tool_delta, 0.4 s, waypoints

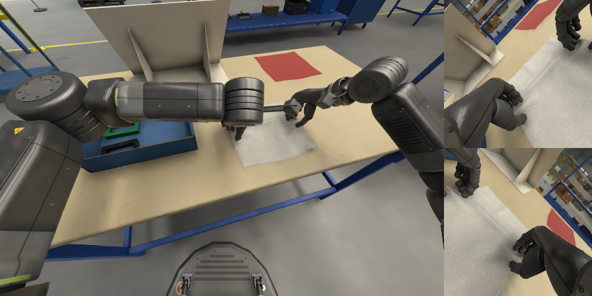R 246 359 371, -1 100 1, -47 -2 88, 23, tips 15 26 124, 21 63 126, 4 65 126, -12 65 122, -28 68 109. L 48 358 317, 0 100 2, 4 2 -100, 25, tips 14 -25 125, 21 -64 126, 4 -64 126, -12 -64 122, -27 -67 109. Base. Head 0 39. Camera 374, 0 82 58, 100 0 0

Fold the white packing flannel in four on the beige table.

R500500504500500500483t500506500i500489500m500490500r500490500l500492500 L499499503501500500482t501491500i500510500m500510500r500510500l500509500 B500500500
